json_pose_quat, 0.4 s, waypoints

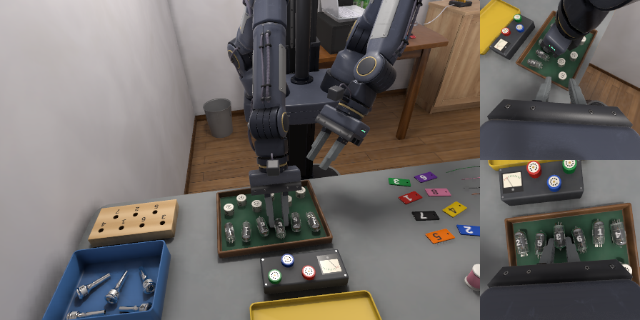R 632 -144 21, 46 3 -89, 8 -100 0, 21. L 525 -39 107, 32 -56 -77, -87 -50 0, 35. Camera 1060 -162 537, -79 -9 -61, -3 99 -11
{"right": {"position": [0.632, -0.144, 0.021], "rotation": [0.007, -0.970, -0.038, -0.239], "gripper": 0.021}, "left": {"position": [0.525, -0.039, 0.107], "rotation": [0.169, 0.813, -0.472, 0.297], "gripper": 0.035}}

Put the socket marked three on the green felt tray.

{"right": {"position": [0.623, -0.158, 0.070], "rotation": [0.025, -0.971, -0.032, -0.235], "gripper": 0.011}, "left": {"position": [0.528, -0.050, 0.105]}}
